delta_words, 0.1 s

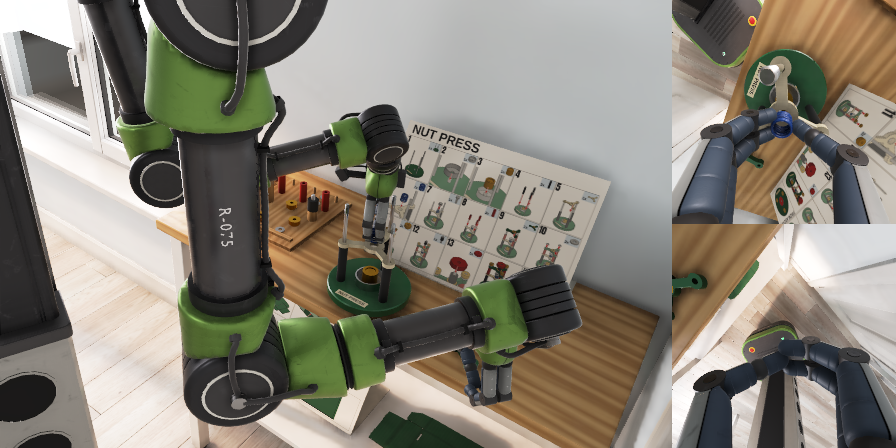R 241 651 585, 0 100 0, 26 0 -97, 0, tips 0 -4 128, 12 3 131, -12 5 130. L 117 626 945, 0 100 -4, 23 4 97, 15, tips 0 16 145, 12 -16 146, -12 -16 147. Base. Camera 770, 4 55 84, 100 -7 0

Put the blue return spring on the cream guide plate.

R right 0t500501500i500500499m500499500 L left 1 down 10 tipaway 0 close 15t500493497i500506498m500507498 B500500500
